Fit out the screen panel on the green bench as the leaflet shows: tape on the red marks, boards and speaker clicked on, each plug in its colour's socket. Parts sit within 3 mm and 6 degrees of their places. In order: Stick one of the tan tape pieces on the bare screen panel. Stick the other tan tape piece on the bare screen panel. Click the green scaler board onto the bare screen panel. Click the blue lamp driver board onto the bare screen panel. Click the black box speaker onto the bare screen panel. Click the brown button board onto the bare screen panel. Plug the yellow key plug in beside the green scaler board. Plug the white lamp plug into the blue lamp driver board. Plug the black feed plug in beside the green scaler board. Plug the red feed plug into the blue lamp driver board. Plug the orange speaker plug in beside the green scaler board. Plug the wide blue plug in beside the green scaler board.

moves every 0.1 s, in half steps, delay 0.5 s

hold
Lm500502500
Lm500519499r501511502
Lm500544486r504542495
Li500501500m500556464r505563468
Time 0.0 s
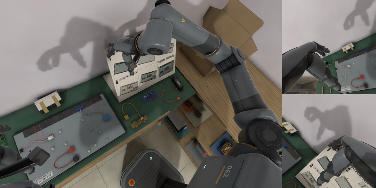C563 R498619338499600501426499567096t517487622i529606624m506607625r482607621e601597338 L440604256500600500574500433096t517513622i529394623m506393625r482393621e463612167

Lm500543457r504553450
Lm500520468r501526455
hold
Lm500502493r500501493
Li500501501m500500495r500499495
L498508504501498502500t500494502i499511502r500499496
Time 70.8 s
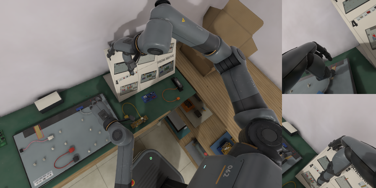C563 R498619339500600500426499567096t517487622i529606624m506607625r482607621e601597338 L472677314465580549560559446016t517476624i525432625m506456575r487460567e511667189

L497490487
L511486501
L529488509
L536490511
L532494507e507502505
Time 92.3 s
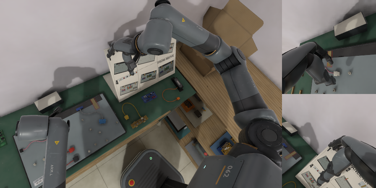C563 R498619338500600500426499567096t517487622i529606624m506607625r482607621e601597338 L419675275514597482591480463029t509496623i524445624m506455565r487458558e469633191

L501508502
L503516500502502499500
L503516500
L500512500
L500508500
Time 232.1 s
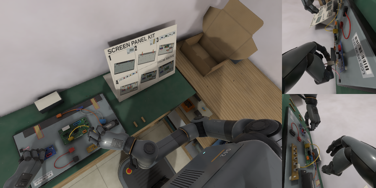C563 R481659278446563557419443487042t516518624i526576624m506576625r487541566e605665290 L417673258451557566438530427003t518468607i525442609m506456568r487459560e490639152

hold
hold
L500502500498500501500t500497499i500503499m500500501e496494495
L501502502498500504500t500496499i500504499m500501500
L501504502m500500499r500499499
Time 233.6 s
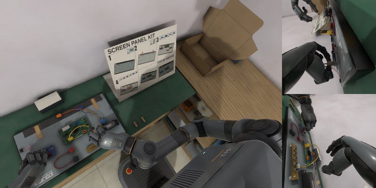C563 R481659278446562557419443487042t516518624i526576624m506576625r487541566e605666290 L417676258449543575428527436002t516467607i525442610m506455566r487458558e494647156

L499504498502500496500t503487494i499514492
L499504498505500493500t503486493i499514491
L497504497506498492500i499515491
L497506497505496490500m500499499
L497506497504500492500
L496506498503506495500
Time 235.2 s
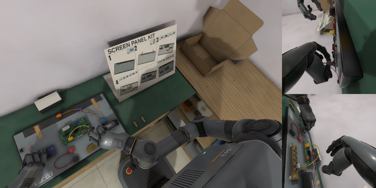C563 R481659278446562557419443487042t516518624i526576624m506576625r487541566e605666290 L417676258453543577431537437000t515464605i525442609m506455563r486457557e494649159

L497512500500506497500
L497510500499502498500
L499510498
L500510497500498500500
hold
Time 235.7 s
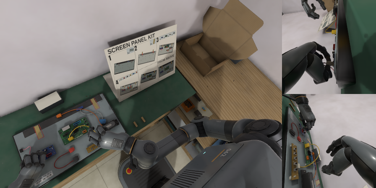C563 R481659278446562557419443487042t516518624i526576624m506576625r487541566e605666290 L417677258455542579434544439000t515464605i525442609m506455563r486457556e494650160

hold
L499512498500500497500
L499514498499500496500
L499514498499504496500e488494502
L500516497497508497500
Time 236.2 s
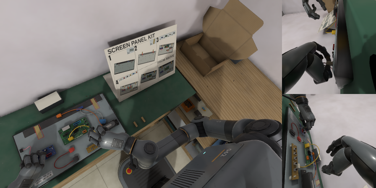C563 R481659278446562557419443487042t516518624i526576624m506576625r487541566e605666290 L417677258456542579434544439000t515464606i525442609m506455563r486457556e494650160

L499516498499498498500t507488495i499516490
L497514500499486498500
L499512498499492498500
L500512497499502498500
L499514498500504500500
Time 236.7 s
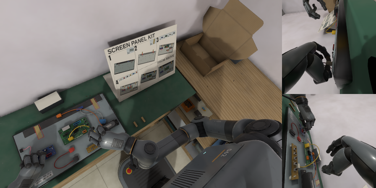C563 R481659278446562557419443487042t516518624i526576624m506576625r487541566e605665290 L417677258458543580433545441000t515464605i525442609m506455563r486457556e492649160

hold
L499512498
hold
Lt508487494i499517489
L499514498500500497500t508486494
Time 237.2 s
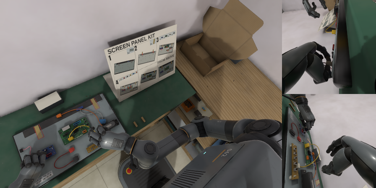C563 R481659278446562557419443487042t516518624i526576624m506576625r487541566e605665290 L417678258456544578436545438000t515464605i525443609m506455563r486457556e494649160

L499516498499500496500i499518488
L499516498499494496500
L499516498497492497500
L497518497497502497500
L497516497500514497500
L497512497502508499500
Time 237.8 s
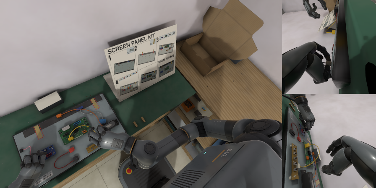C563 R481659278446562557419443487042t516518624i526576624m506576625r487541566e605665290 L417678258457544579436546439000t515464605i525443609m506455563r486457556e493649160

L499512498500498500500
hold
L500512497499498498500
hold
hold
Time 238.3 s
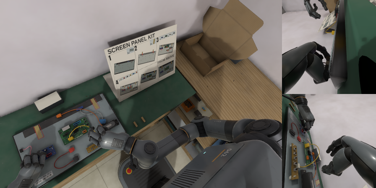C563 R481659278446562557419443487042t516518624i526576624m506576625r487541566e605665290 L417678258459545580435547440000t515464606i525443608m506455563r486457556e492650161

L500506497492500509500t507489496i499514492
L502500499487500519500t502496499i499505498
L500498500489500518500t499500500i500499500
L500496500492500512500t499501499e496486485
Lt500502499i500499499
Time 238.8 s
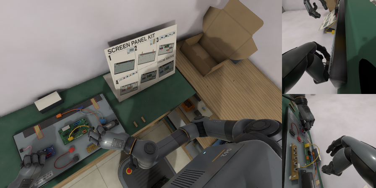C563 R481659278446562557419443487042t516518624i526576624m506576625r487541566e605665290 L417678258458545579436547439000t515464606i525443608m506455563r486457556e493650160

L502496499t500502499i500499499
L508488491497500505500t501506500i501495499m500501502r500501502
L514480483492500506500t501509501i501491500m500501505r500501505
L521478482484496500500t502507502m500500506r500501505
L528478487478494490500i501496500m500500506r500501505
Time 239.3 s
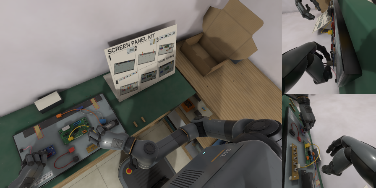C563 R481659278446563557419443487042t516518624i526576624m506576625r487541566e605666290 L417678257452547574431533435003t515466606i525440609m506455563r486457556e493647157

L533482493474492482500m500500506r500501505
L531488497473490478500m500501505r500501505e475422461
L531490497475488477500e468416469
L531490497475488477500
L530490498476486475500m500500501
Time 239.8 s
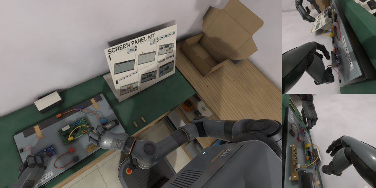C563 R481659278446562557419443487042t516518624i526576624m506576625r487541566e605666290 L421673254451555568433526430015t516475607i526431609m506455569r487458561e494639149

L530492501478484474500
L530494501481484474500
L527496501485482473500
L524498501488478473500e491476502
L524500501489476472500e497488500
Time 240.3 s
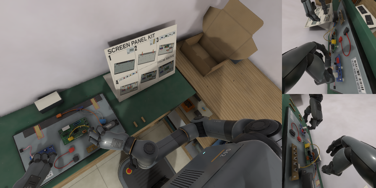C563 R481659278446562557419443487042t516518624i526576624m506576625r487541566e605666290 L430671252459579546447521418015t517475608i526432608m506456574r487459566e486617141

L523502499492474472500e502498499
L518504500495472475500e510518497
L518504503496472477500e512520495
L518504503498472476500
L517506501498470476500
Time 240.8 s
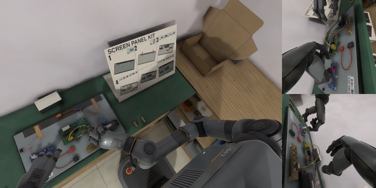C563 R481659278446562557419443487042t516518624i526576624m506576625r487541566e605665290 L438671252475593527469519407015t517475608i526432608m506456575r487459566e482606142

L517508501499470477500
L517506501499470477500
L517506501499472477500
L517506501501472476500
L515506503499470477500
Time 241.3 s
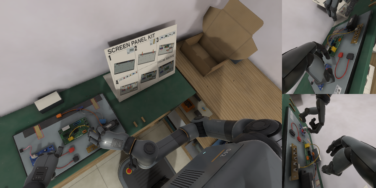C563 R481659278446563557419443487042t516518624i526576624m506576625r487541566e605665290 L443673252490598519500519402015t517475608i526432608m506456575r487459566e484609141

L515506503499470477500
L517506501499472477500
L516508500499472477500
L516508500499472477500
L516506500499472477500
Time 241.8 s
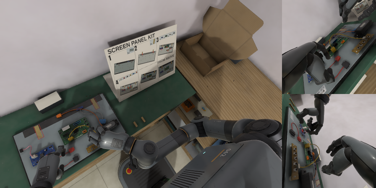C563 R481659278446563557419443487042t516518624i526576624m506576625r487541566e605665290 L448675252507598518531515406015t517475608i526432608m506456575r487459566e488616140

L516506500499470477500
L516506500499470477500
L516508500499474480500
L513506500500480484500
L510504499500486487500
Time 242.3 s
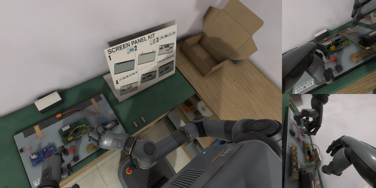C563 R481659278446563557419443487042t516518624i526576624m506576625r487541566e605665290 L453677252523595521557504418015t517475608i526432608m506456575r487459566e494624140

L506502500499492493500
hold
hold
hold
L500514497500498503500t501499499i500501500
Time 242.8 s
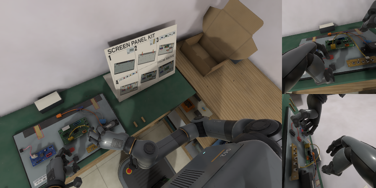C563 R481659278446563557419443487042t516518624i526576624m506576625r487541566e605665290 L457678252534590528574493433015t517475608i526432608m506456575r487459566e499630141

L502526496500496506500t501494498i500505498m500500498r500500499
L505526496t501498500i500501500m500500499r500501500
L505520496t501494499i500505499m500500498r500500498
L505514496t500503501i500499501m500500501r500500501
L505510496i500499501r500500501
L505506496
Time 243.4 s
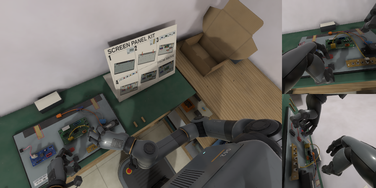C563 R481659278446563557419443487042t516518624i526576624m506576625r487541566e605665290 L457680252533590528575492435014t517475607i526432608m506456575r487459566e501632141

Li500498501
Li500498501
hold
L500500500500502500500
L497500500500508500500
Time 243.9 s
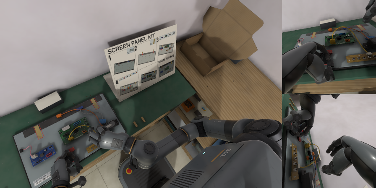C563 R481659278446563557419443487042t516518624i526576624m506576625r487541566e605665290 L458684251532591528576494435012t518473607i526434608m506456574r487460566e503633141

L497500500500514500500
L497502500500514500500
L497504500500512500500
L499502498
L499502498499502498500
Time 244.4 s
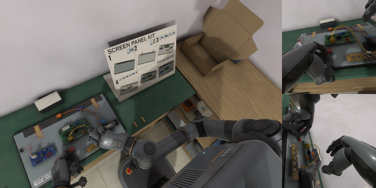C563 R481659278446563557419443487042t516518624i526576624m506576625r487541566e605665290 L459685251532590528575494434014t518474607i526433609m506456575r487460567e502632140

hold
Li500500501
L499502498500500500500t500497500i500502500
Lt500495500i500505500
hold
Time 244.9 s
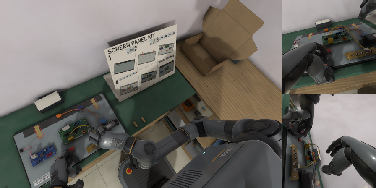C563 R481659278446562557419443487042t516518624i526576624m506576625r487541566e605665290 L458685251535590525568494427014t518474607i526433609m506456575r487460567e498628140

Lt500501500i500505500
Li500500501
Lt500499499i500502499r500500499
Lt501495498i500503498m500500497r500500497
Lt500496498
Lt500496499i500504499m500500497r500500497
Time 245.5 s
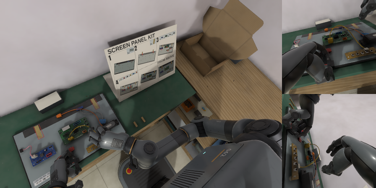C563 R481659278446562557419443487042t516518624i526576624m506576625r487541566e605665290 L458685251535590525568494427010t518472608i525437609m506456575r487460567e498628140

Lm500500497r500500497
Lm500500497r500500497
Lt500496499m500500497r500500497
Lm500500497r500500497
L500498500
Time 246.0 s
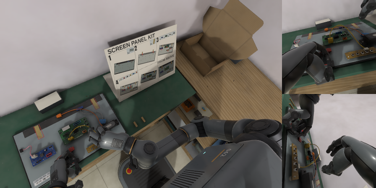C563 R481659278446562557419443487042t516518624i526576624m506576625r487541566e605665290 L458685250535590525568493427009t518472607i525438608m506456572r487460564e498628140

L500494500m500500497r500499498
L501488502t501495498i500505498m500500497r500499498
L501484502
L501484502
L500486500t501496499m500499499r500499499
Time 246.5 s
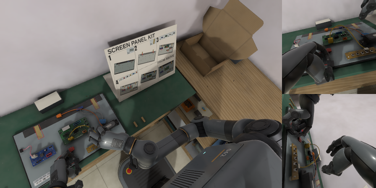C563 R481659278446562557419443487042t516518624i526576624m506576625r487541566e605665290 L458685250535590524568493427008t517472607i525438609m506456567r487460559e498628140

L500490500
L500494500
L500496500
hold
hold
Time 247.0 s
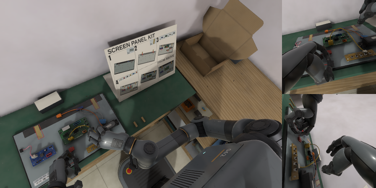C563 R481659278446563557419443487042t516518624i526576624m506576625r487541566e605665290 L458681251535590525568493427008t517471607i525438609m506456564r487459557e498627140

hold
L492498512500496500500e488504508
L487498524500494500500
L483498530498492501500i500504498r500500501
L482498531501490502500t501497499m500500501
L483502530501492502500
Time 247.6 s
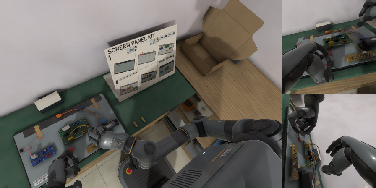C563 R481659278446563557419443487042t516518624i526576624m506576625r487541566e605665290 L458680251535590525568493427009t517471607i525438609m506455564r487458556e498626139

L485504526501492502500r500500501
L487504524501492502500
L490506519500494500500
L493504511
Li500504499m500501501
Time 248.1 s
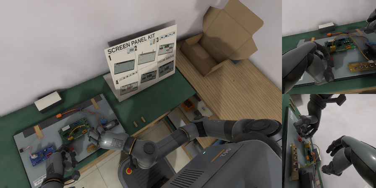C563 R481659278446563557419443487042t516518624i526576624m506576625r487541566e605665290 L454680258533591527573494432009t517471607i525438609m506455564r487458557e493632145

hold
hold
L492494509500496500500
L481490518500494500500
L476494521500494500500m500500501r500500501
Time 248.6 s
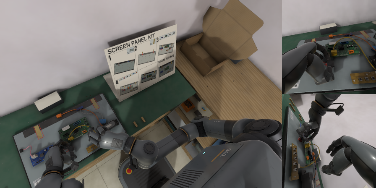C563 R481659278446563557419443487042t516518624i526576624m506576625r487541566e605665290 L451681262531591528576494435008t517471607i525438609m506455565r487458558e491636149

L476498521500494500500i500503498
L480502520500494500500t501498499
L485504516499494498500m500500501
L492502509
L497500503r500501501
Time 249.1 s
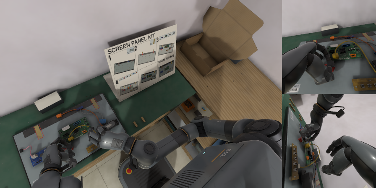C563 R481659278446563557419443487042t516518624i526576624m506576625r487541566e605665290 L448680265530591530578494438008t517471607i525438609m506456566r487458558e488637151

L500500500
L500500500
hold
L500504500
L500506500
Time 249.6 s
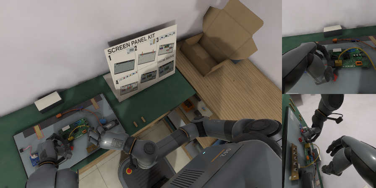C563 R481659278446563557419443487042t516518624i526576624m506576625r487541566e605665290 L444680269530591530580493441008t518471607i525438609m506456567r487458559e485639155

L500506500
L500506500
L500506500
L500508500
L500508500
L500508500
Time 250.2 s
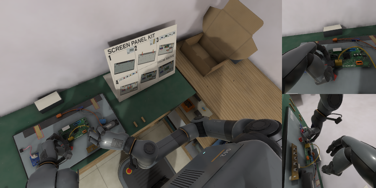C563 R481659278446563557419443487042t516518624i526576624m506576625r487541566e605665290 L444681269530590530580493441008t518471607i525438609m506456567r487459560e485640155

hold
hold
L500508497
Lt500499500i500502500m500500501r500500501
L500508500
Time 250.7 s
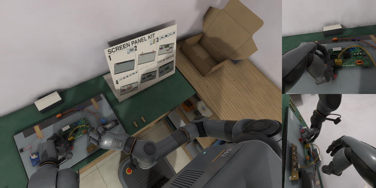C563 R481659278446562557419443487042t516518624i526576624m506576625r487541566e605665290 L444682269530590531580494441008t518471607i525438608m506456567r487459560e486640156

L500508500m500500502
L500510500r500500501
Lr500500502
Lt499499500m500500501
L500510500
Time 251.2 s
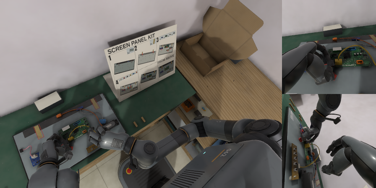C563 R481659278446562557419443487042t516518624i526576624m506576625r487541566e605665290 L444682269530591531580494441008t518471607i525438608m506456568r487459560e486640156

Lm500500501
hold
hold
L499504498
L500500500
L501498502
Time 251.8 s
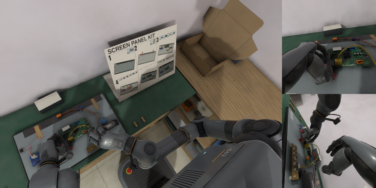C563 R481659278446562557419443487042t516518624i526576624m506576625r487541566e605665290 L444682269529591531581494441008t517471607i525438609m506456570r487459561e486641156

L503496503
L503498503
L503502503
L501508502
L500510500
L500512500
